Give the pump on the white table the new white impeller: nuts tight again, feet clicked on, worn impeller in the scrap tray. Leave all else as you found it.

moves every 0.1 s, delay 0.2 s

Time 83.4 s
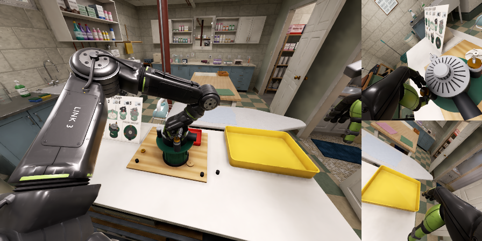C533 R618553325500600500550500587096t515488623i521606624m504606625r487607622l472604602e621528233 L496584349500600501599500485025t516474624i523435625m507434625r490458556l478458551e451515327

L499500499499554500500r500500502l500500503
L499500499500554500500r500500502l500500502
L500500498500555499500r500500502e447519491
L500500498499555499500r500500502
L499500498499553500500r500500502l501500501
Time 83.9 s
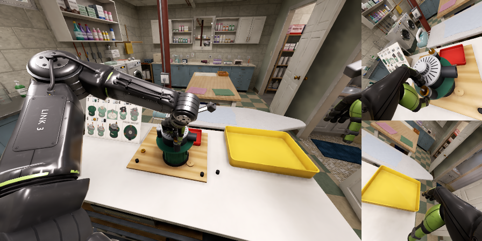C533 R618553326500600500550500587096t515488623i521606624m504606625r487607622l472604602e621528233 L497584350500600500532501405033t515477625i523430625m507429625r490460563l478460557e430517324

L499500499500550499500r500500502e459531487
L500500499500547499500l500501501
L500499499499544499500l500501501
L500499500499543499500
L500499500499541499500e494521502
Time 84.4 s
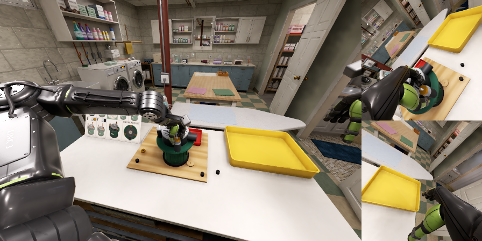C533 R618553326500600500550500587096t515488623i521606624m504606625r487607622l472604602e621528233 L497584349499600501440500420033t515477625i523430625m507429626r490460566l479460559e406532317

L500499500500540500500e501522508
L500500500500541500500e507521512
L500499499499546500500e515520517
L500499499499548500500t500494500i500503501m500505500
L500499499500539499500t500487500i500511501m500512500
